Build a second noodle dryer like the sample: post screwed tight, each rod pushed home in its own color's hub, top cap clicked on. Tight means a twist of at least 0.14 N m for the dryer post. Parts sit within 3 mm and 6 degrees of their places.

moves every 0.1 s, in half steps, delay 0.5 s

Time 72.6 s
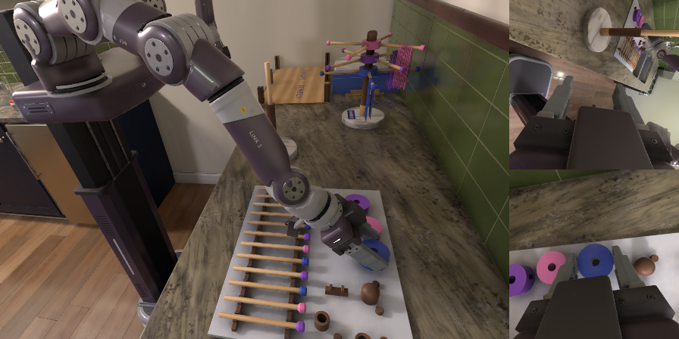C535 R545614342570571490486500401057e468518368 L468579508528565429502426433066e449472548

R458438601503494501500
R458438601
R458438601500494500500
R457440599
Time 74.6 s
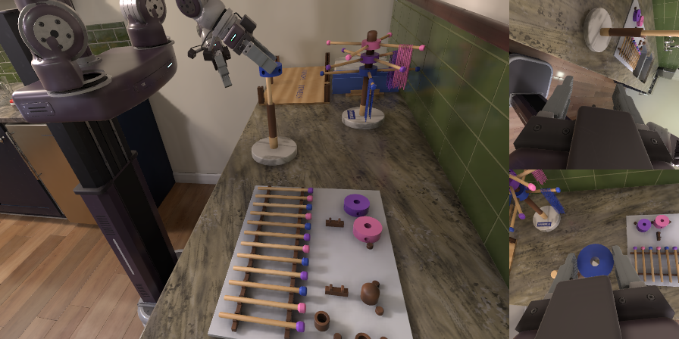C535 R505548441571570498497500400057e431449423 L467579509528565429502426433066e449472547

R505502507
hold
R497498499
hold
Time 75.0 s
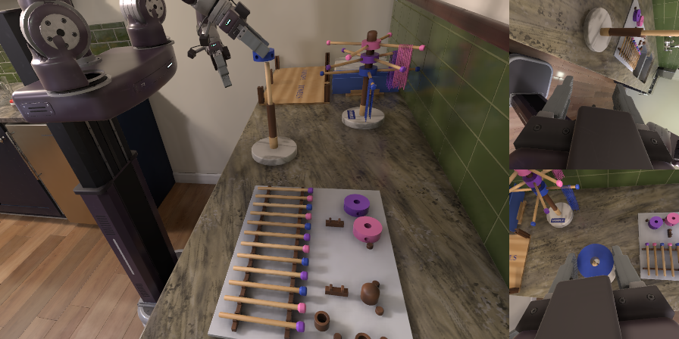C535 R504545454571571499499500400057e431449429 L467579509528565429502426433066e449472547

hold
hold
R498498496
R498498494
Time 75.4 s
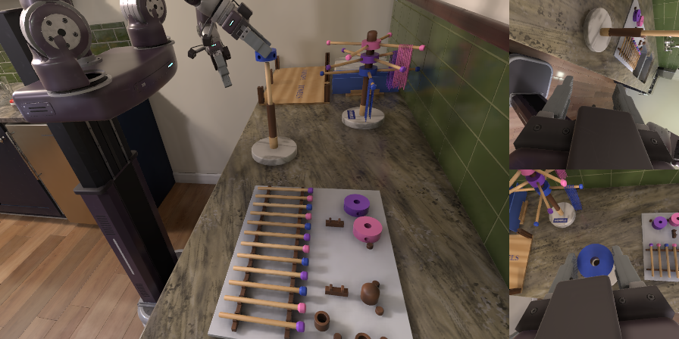C535 R505546455571571499499500400057e431449430 L467579509528565429502426433066e449472547

hold
hold
hold
hold
R499504498
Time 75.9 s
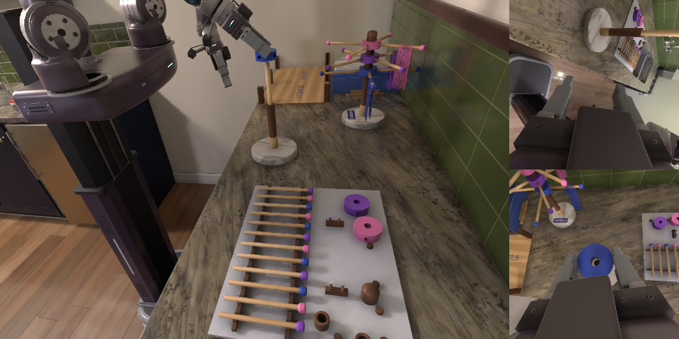C535 R505546455571571499499500400057e431449430 L467579509528565429502426433066e449472547

R499508498497500499500
R499510498
R499510498
R497510497
R497508497
hold
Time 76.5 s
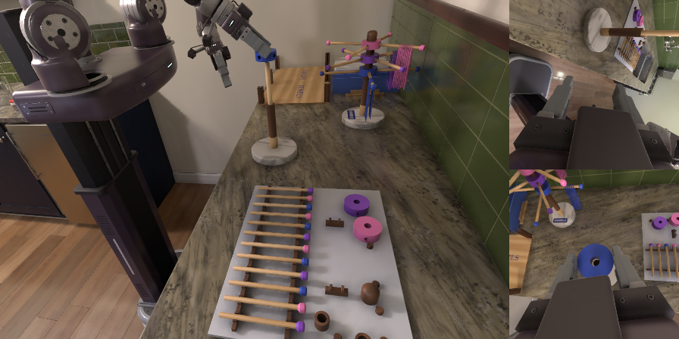C535 R505546455571571499499500400057e432450430 L467579509528565429502426433066e449472547

hold
R499520498
R499542498
R498562496
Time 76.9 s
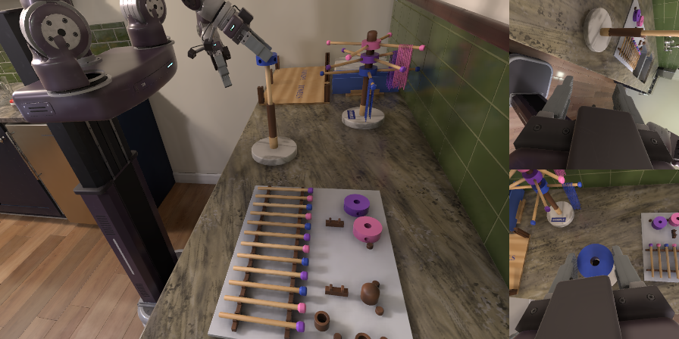C535 R505549455571571498499499400057e433451431 L467579509528565429502426433066e449472547

R497570497
R497576497
R497576497
R497566497
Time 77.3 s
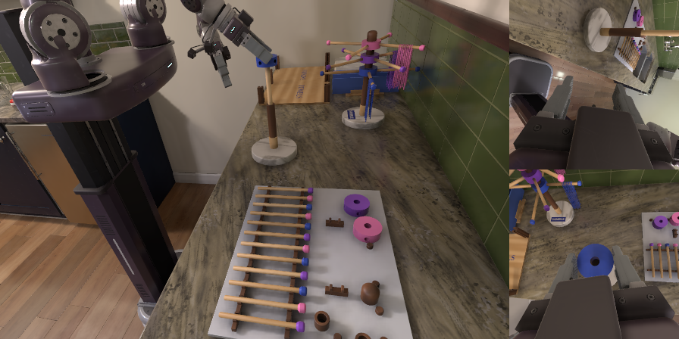C535 R505552455571571498499499400057e435454433 L467579509528565429502426433066e449472547

R497552497
R497532497
R497516497
hold
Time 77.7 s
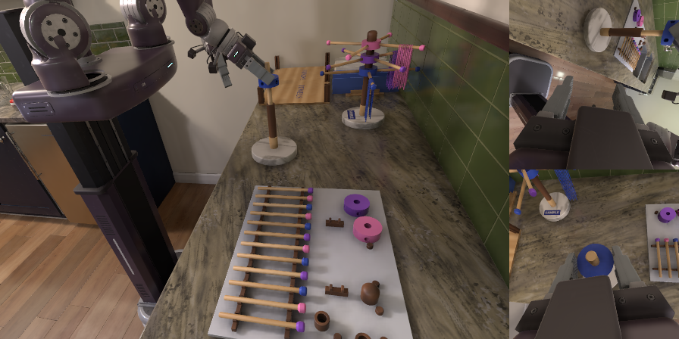C535 R505568455571571498499499400057e442466439 L467579509528565429502426433066e449472547

R498500496500500500517
hold
hold
R497498499
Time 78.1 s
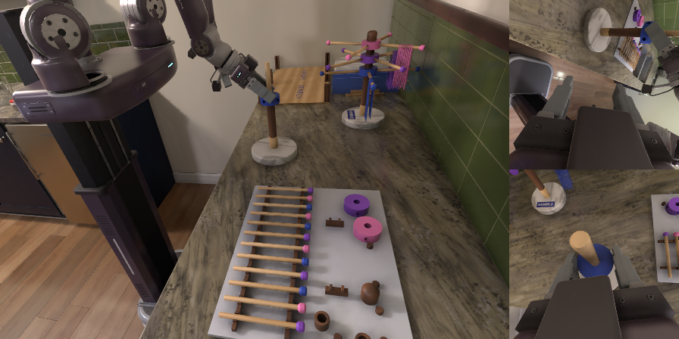C535 R505578455571571498499499400057e445472441 L467579509528565429502426433066e449472547

hold
hold
R486496497
R469492498
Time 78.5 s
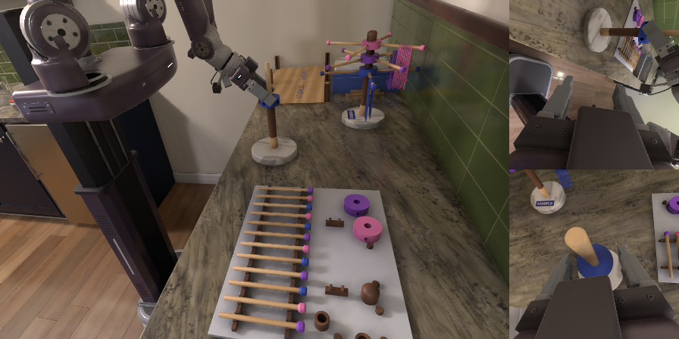C535 R505578455571571498499499400074e445473441 L467579509528565429502426433066e449472547

R447488494
R435486485500502500500
R446488460500508500500
R468494431501514502500
R493504403501518502500
R510512382499522503463
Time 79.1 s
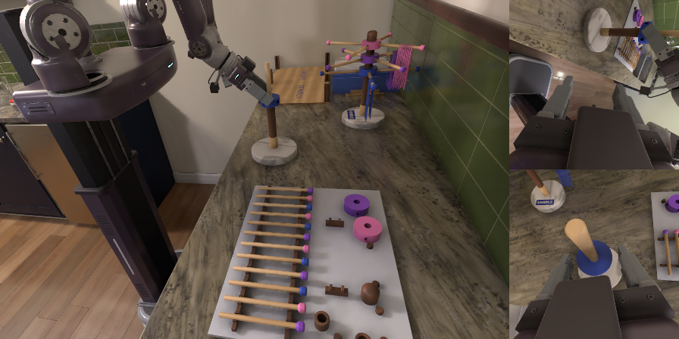C535 R501577455571571499499499400074e442470441 L468579509528565429502426433066e449472547

R517522373499524503500
R518526375501524502500
R516530376500524500500
R514530376500526500500
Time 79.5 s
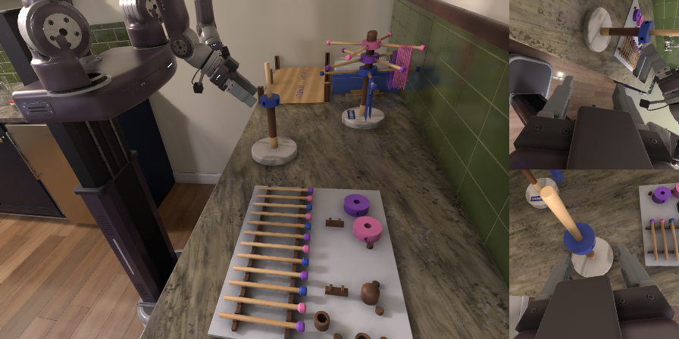C535 R491575445570571494493500400074e439467436 L467579509528565429502426433066e449472547

R514532376500526500500
R515532378500524500500
R514534374498522501500
R515532374498522501500
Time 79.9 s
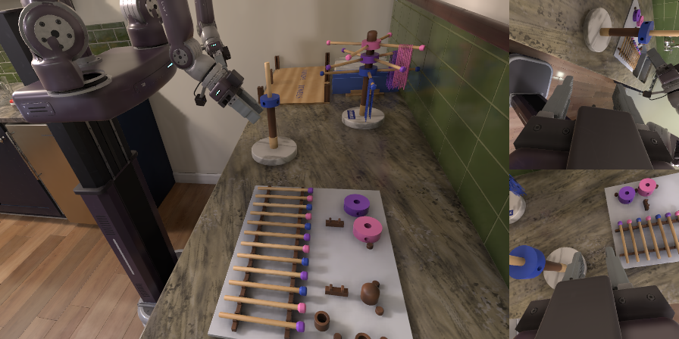C535 R495580419567572484477500403037e448471423 L467579509528565429502426433066e449472547

R514530376499522498500
R514530376499520498500
R513532377499516498500
R513532379499514498500
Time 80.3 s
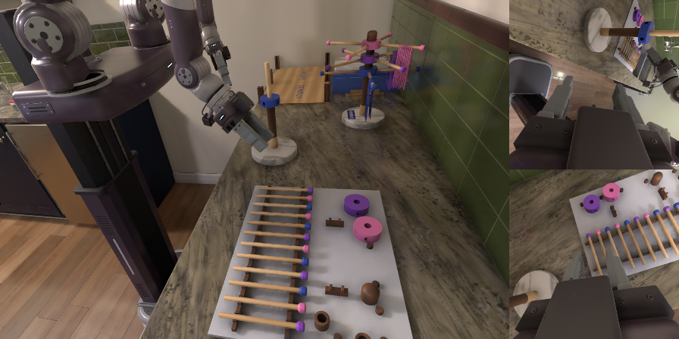C535 R499588394563573473460500408037e456478407 L467579509528565429502426433066e449472548

R515530378499514498500
R515530378497512499500
R516530380497510499500
R514532381499510498500
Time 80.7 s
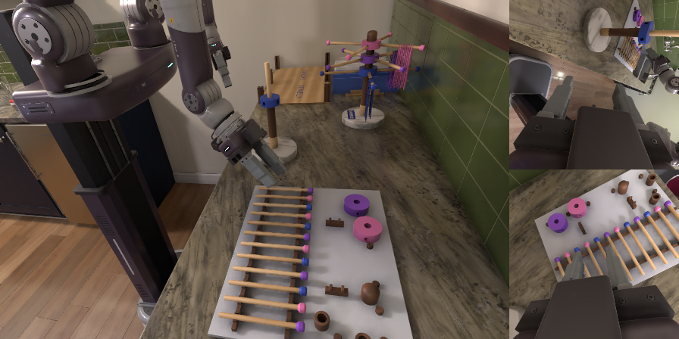C535 R503595368559573464448500415037e459486389 L467579509528565429502426433066e449472548

R514530385499508498500
R512526390497506499500
R509518415497504499500
R506510447
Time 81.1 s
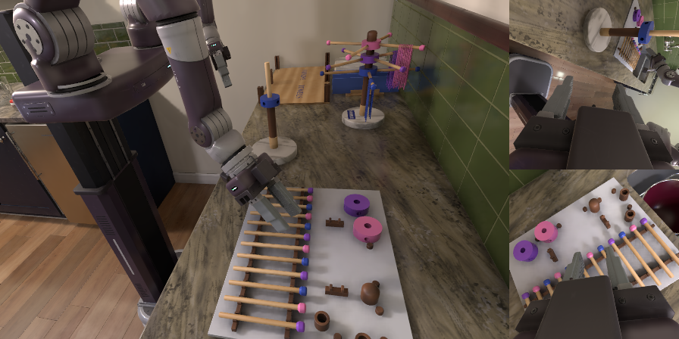C535 R507602342556572459441500420037e458495373 L467579508528565429502426433066e449472547

R501504476
R497500493
hold
R500498500499500498500
